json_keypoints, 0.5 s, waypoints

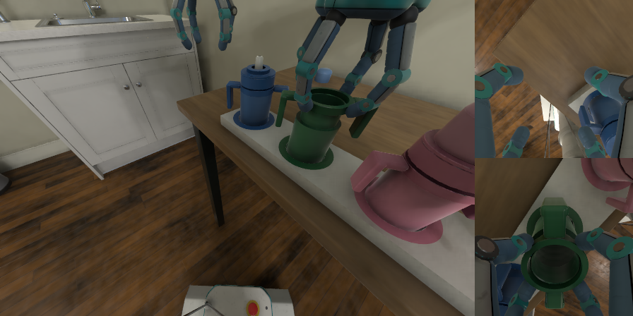R 361 -106 914, -1 0 -100, -52 86 0, 57, tips 0 -34 123, 35 0 123, 0 36 123, -35 0 123. L 551 73 943, 0 0 -100, 65 -76 0, 77, tips 0 46 122, 45 0 123, 0 -45 123, -45 0 123. Base. Camera 159 3 1001, 70 2 -71, 3 -100 0
{"right": {"points": [361.2, -106.1, 1034.2, 380.4, -138.8, 914.0, 340.7, -73.3, 914.3], "thumb": [0.0, -33.9, 122.6], "index": [34.9, 0.0, 122.7], "middle": [0.0, 36.0, 122.7], "ring": [-34.8, 0.0, 122.7]}, "left": {"points": [550.9, 73.1, 1063.3, 582.5, 36.2, 943.3, 518.8, 109.9, 943.4], "thumb": [0.0, 45.5, 122.4], "index": [45.3, 0.0, 122.7], "middle": [0.0, -45.3, 122.7], "ring": [-45.3, 0.0, 122.8]}, "base": [0.0, 0.0, 0.000]}

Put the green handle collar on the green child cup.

{"right": {"points": [361.1, -104.8, 1016.9, 376.5, -131.2, 896.9, 344.5, -78.4, 897.0], "thumb": [0.0, -20.9, 118.6], "index": [14.9, 3.0, 116.7], "middle": [0.0, 15.2, 116.1], "ring": [-14.8, 2.0, 116.7]}, "left": {"points": [550.8, 73.2, 1063.4, 582.6, 36.1, 943.4, 518.7, 110.1, 943.5], "thumb": [0.0, 45.7, 122.4], "index": [45.7, 0.0, 122.7], "middle": [0.0, -45.9, 122.7], "ring": [-45.9, 0.0, 122.8]}, "base": [0.2, 0.0, -0.001]}
